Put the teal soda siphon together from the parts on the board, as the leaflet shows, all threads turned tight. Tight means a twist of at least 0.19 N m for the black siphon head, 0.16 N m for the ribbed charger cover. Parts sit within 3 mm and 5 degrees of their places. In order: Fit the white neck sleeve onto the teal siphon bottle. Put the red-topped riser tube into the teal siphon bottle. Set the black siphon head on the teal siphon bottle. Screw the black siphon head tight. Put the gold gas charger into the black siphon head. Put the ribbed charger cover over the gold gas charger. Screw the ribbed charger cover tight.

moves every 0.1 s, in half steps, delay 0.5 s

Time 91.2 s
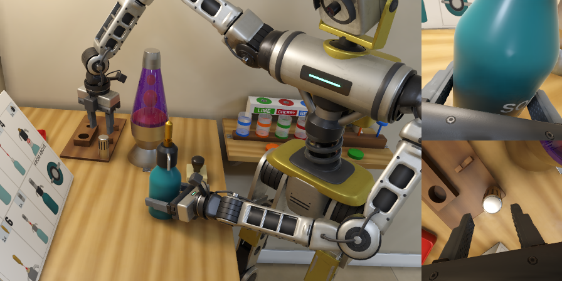C531 R438657508503600508591500458050e477543517 L485669458416523549550500586081e596641403

hold
hold
R500500500500500500470
hold
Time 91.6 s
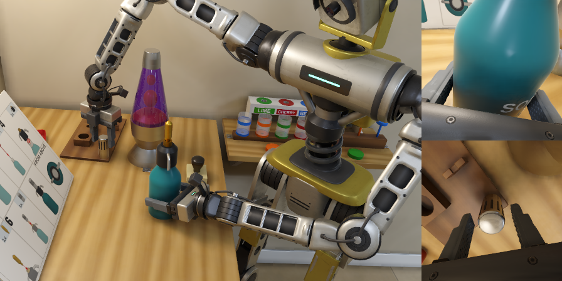C531 R439669508502600505591500458050e473551518 L485669458416523549550500586081e596641403

hold
hold
hold
hold
R500472500
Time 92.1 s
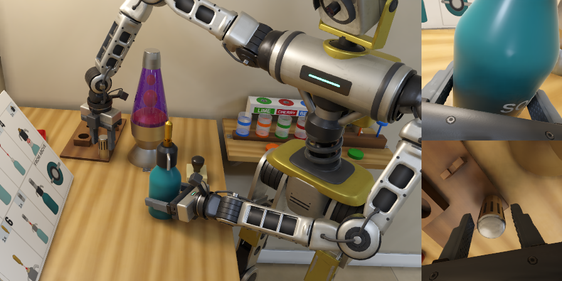C531 R439670508502600505591500458039e472553518 L485669458416523549550500586081e596641403

R501442498500496500500
R499416489498480499500
R498406477500460497500
R498412462499434494500e529456518
R498428449499414494500
R496436445497406495500
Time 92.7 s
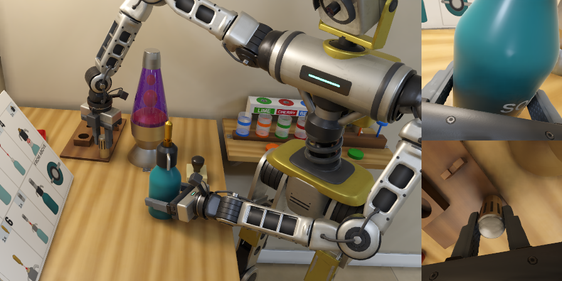C531 R439668509502600505591500458030e473551518 L485669458416523549550500586081e596641403

R496436445497404495500
R497436443497404495500
R497438443498402496500
R497438443498402496500
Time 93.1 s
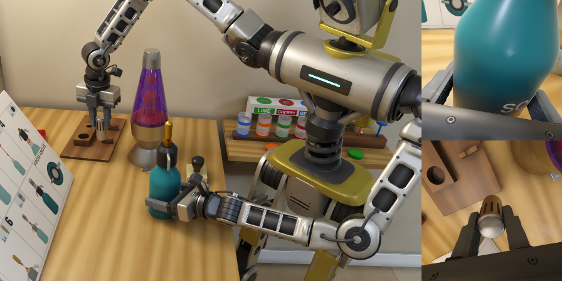C531 R438649504503600505599498486030e479540521 L485669458416523549550500586081e596641402

R494436444499404494500
R494436444498404493500
R497438443497402495500
R499438445497402495500
